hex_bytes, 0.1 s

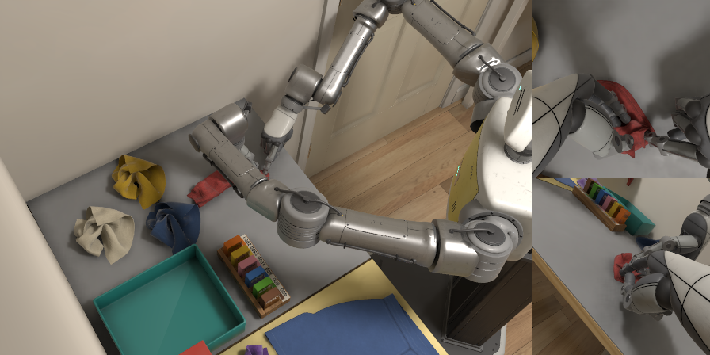R 109 1500 994, -11 98 -17, -57 -21 -79, 0, tips 27 86 101, 31 119 131, 5 44 71, -10 41 63. L 42 1466 920, 65 74 -17, 72 -67 -18, 19, tips 16 -33 134, 25 -67 136, 6 -70 136, -11 -68 131. Base. Camera 1504, 5 85 52, 100 -6 0

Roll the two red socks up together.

800800800800800800FFF8008008008008008008008008008008008007EF80E7CA89A7FE7FEA827F782B8008007D08047FF7D38048007D5800800800800
